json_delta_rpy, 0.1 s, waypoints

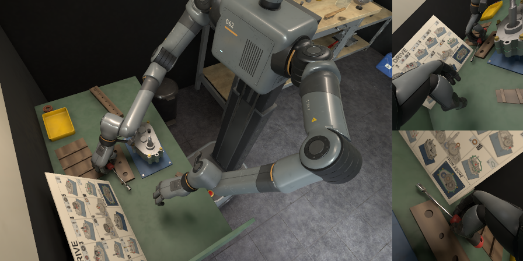R 630 -124 864, -11 -4 -99, 95 29 -12, 19, tips 17 29 123, 25 65 125, 6 63 124, -14 63 121. L 515 153 955, 0 0 -100, -87 50 0, 46, tips 17 -16 124, 26 -78 124, 6 -78 124, -15 -78 121. Base. Camera 698 393 1807, -42 -39 -82, -77 63 10

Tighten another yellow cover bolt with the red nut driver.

{"right": {"position": {"x": -5.8, "y": -0.6, "z": 24.5}, "rotation": {"roll": 0.1, "pitch": 0.0, "yaw": 0.0}, "grip": 0.05, "thumb": {"thumb_x": 4.0, "thumb_y": 32.9, "thumb_z": -14.0}, "index": {"index_x": -2.0, "index_y": -21.1, "index_z": -8.0}, "middle": {"middle_x": 0.0, "middle_y": -11.1, "middle_z": -5.0}, "ring": {"ring_x": 0.0, "ring_y": -4.1, "ring_z": -1.1}}, "left": {"position": {"x": -0.5, "y": -0.7, "z": 0.6}, "rotation": {"roll": 0.0, "pitch": -0.6, "yaw": -0.5}, "thumb": {"thumb_x": 0.0, "thumb_y": 0.3, "thumb_z": 0.0}, "index": {"index_x": -0.1, "index_y": 0.1, "index_z": 0.5}, "middle": {"middle_x": 0.0, "middle_y": -0.1, "middle_z": 0.0}, "ring": {"ring_x": -0.3, "ring_y": 0.2, "ring_z": 0.0}}, "base": {"forward": -0.3, "left": 0.0, "turn_left": 0.0}}
